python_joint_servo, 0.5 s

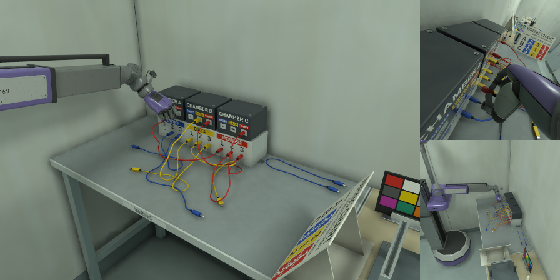R joints -19 79 256 -42 -73 118, 828 136 883, 32 5 -94, 14 -99 0, 0, tips 19 36 104, 19 59 104, 7 32 72, -8 29 65, -17 31 58. Torso joints 714. Base. Camera 71 -849 1423, 62 63 -46, 70 -71 -2
arm.servo_j([-0.330, 1.373, 0.256, -0.732, -1.277, 2.061])
arm.gripper.move(0.000)
arm.move_thumb(0.019, 0.036, 0.104)
arm.move_index(0.019, 0.059, 0.104)
arm.move_middle(0.007, 0.032, 0.072)
arm.move_ring(-0.008, 0.029, 0.065)
arm.move_little(-0.017, 0.031, 0.058)
torso.move(0.714)
base.move(0.000, 0.000, 0.000)

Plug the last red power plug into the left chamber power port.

arm.move_thumb(0.019, 0.038, 0.103)
arm.move_index(0.019, 0.055, 0.101)
arm.move_middle(0.007, 0.033, 0.073)
arm.move_ring(-0.009, 0.029, 0.064)
arm.move_little(-0.016, 0.031, 0.060)
